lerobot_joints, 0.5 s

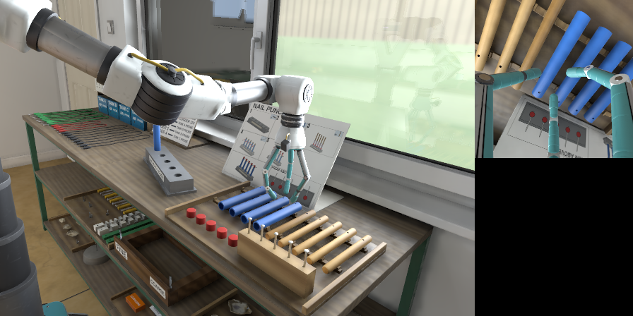R joints 54 32 -47 58 53 -90 -82, 677 -390 87, -1 0 -100, -10 99 0, 46, tips 0 -30 199, 26 14 199, -25 15 199. Torso joints 473. Base. Camera 27 -999 509, 58 74 -34, 80 -60 4
{"j1.pos": 53.9, "j2.pos": 31.7, "j3.pos": -46.9, "j4.pos": 57.7, "j5.pos": 53.2, "j6.pos": -90.5, "j7.pos": -81.6, "grip.pos": 27, "thumb_x.pos": 0.0, "thumb_y.pos": -29.8, "thumb_z.pos": 199.3, "index_x.pos": 25.9, "index_y.pos": 14.5, "index_z.pos": 199.4, "middle_x.pos": -25.5, "middle_y.pos": 14.5, "middle_z.pos": 199.3, "t1.pos": 472.9, "forward.pos": 0.0, "left.pos": 0.0, "turn_left.pos": 0.0}

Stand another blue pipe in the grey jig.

{"j1.pos": 53.4, "j2.pos": 31.5, "j3.pos": -47.1, "j4.pos": 57.2, "j5.pos": 52.8, "j6.pos": -89.4, "j7.pos": -81.7, "grip.pos": 27, "thumb_x.pos": 0.0, "thumb_y.pos": -29.7, "thumb_z.pos": 199.4, "index_x.pos": 26.2, "index_y.pos": 14.4, "index_z.pos": 199.5, "middle_x.pos": -26.0, "middle_y.pos": 14.6, "middle_z.pos": 199.4, "t1.pos": 472.9, "forward.pos": 0.1, "left.pos": -0.1, "turn_left.pos": 0.0}
